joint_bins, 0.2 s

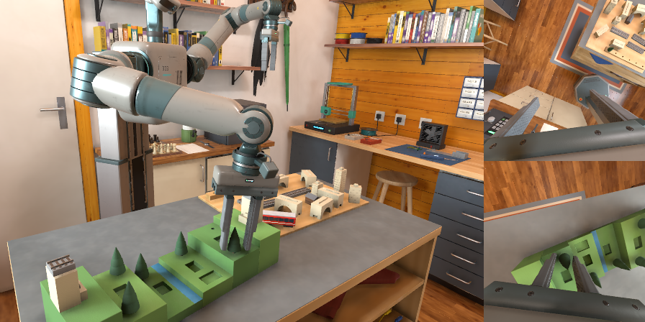R joints 89 60 -102 74 -89 85 -111, 613 -556 92, -10 -6 -99, -81 -57 11, 41. L joints -5 124 29 119 -50 91 -140, 389 401 435, 0 0 -100, 0 -100 0, 128. Torso joints 783. Base. Camera 834 -1153 470, -32 90 -29, 94 35 4

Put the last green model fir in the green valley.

139 130 132 136 129 142 134 81 128 128 128 128 128 128 128 255 128 128 128 128
